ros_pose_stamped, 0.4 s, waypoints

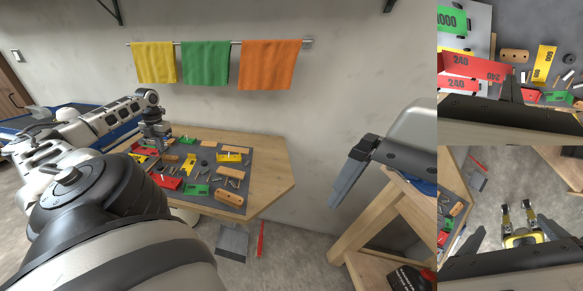R 278 29 282, 0 0 -100, 0 -100 0, 110. L 175 630 95, 1 -2 -100, 61 -79 3, 0. Base. Head 56 32. Camera 90 74 433, 47 70 -54, 83 -56 0
right_pose: {position: {x: 0.2781, y: 0.0290, z: 0.2819}, orientation: {x: 1.000, y: 0.000, z: 0.000, w: 0.000}}
right_gripper: {position: 0.1100}
left_pose: {position: {x: 0.1750, y: 0.6298, z: 0.0952}, orientation: {x: 0.946, y: 0.325, z: 0.003, w: 0.013}}
left_gripper: {position: 0.0000}
base: {forward: 0.0000, left: 0.0000, turn_left: 0.000}
head: {pan: 0.977, tilt: 0.566}

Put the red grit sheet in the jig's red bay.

right_pose: {position: {x: 0.2781, y: 0.0288, z: 0.2817}, orientation: {x: 1.000, y: 0.000, z: 0.000, w: 0.000}}
left_pose: {position: {x: 0.0793, y: 0.6378, z: 0.0893}, orientation: {x: 0.939, y: 0.343, z: 0.004, w: 0.019}}
left_gripper: {position: 0.0002}
